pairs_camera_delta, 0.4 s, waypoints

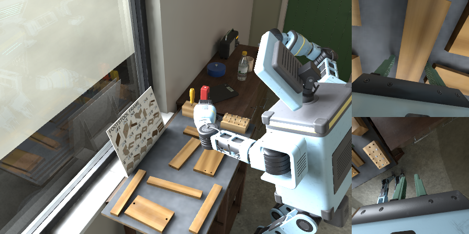R 527 -259 1768, 4 78 62, 66 -49 57, 22. L 165 103 1816, 3 78 63, -45 57 -69, 78. Base. Camera 2078, -4 -78 -62

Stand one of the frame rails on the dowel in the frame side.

R: position x=-1 y=+0 z=+0 | L: position x=+0 y=+4 z=+3 rotation rx=+0.1 ry=+0.2 rz=-0.3 grip=-24 | base forward=+0 left=+0 turn_left=+0.0
